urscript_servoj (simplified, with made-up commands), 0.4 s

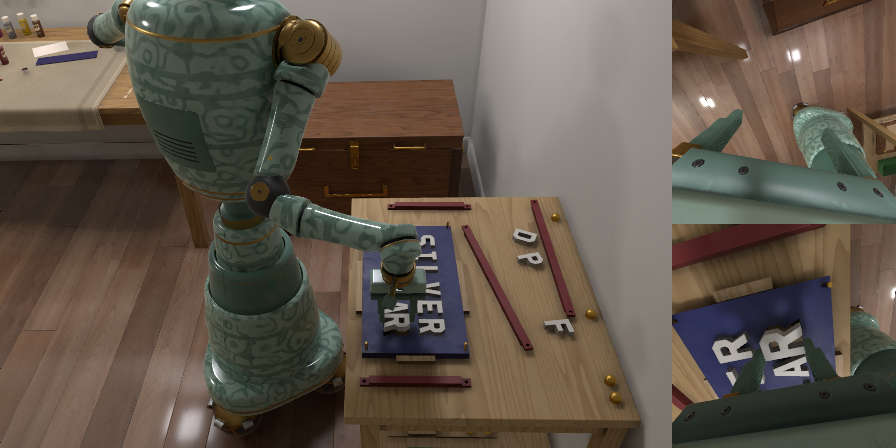R joints -44 0 82 97 82 -107 -76, -154 -554 49, 1 0 -100, -50 86 0, 53. L joints 23 67 -46 108 87 -89 61, 349 383 73, 0 0 -100, 0 -100 0, 110. Torso joints 418. Base. Camera -925 -943 1055, 62 43 -65, 53 -84 -5
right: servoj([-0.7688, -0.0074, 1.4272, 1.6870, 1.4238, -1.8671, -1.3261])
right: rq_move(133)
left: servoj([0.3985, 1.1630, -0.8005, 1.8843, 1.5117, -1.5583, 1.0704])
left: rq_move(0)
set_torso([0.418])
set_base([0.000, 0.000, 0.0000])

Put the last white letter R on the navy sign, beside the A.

right: servoj([-0.7521, -0.0089, 1.4194, 1.6591, 1.3920, -1.8353, -1.3561])
right: rq_move(156)
